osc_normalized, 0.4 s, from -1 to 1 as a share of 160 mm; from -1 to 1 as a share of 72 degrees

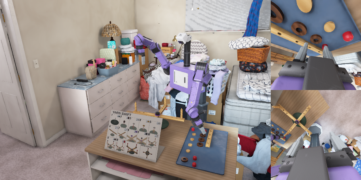R 498 -132 1338, 0 0 -100, 0 -100 0, 94. L 323 471 854, -41 19 -89, -43 -90 0, 55. Base. Camera 1498 1486 1770, -47 -81 -34, -85 52 -6

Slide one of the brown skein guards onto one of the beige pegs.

[0.000, 0.000, 0.000, 0.000, 0.000, 0.000, -1.00, -0.005, 0.006, -0.008, 0.000, 0.000, 0.000, -0.17, 0.000, 0.000, 0.000]
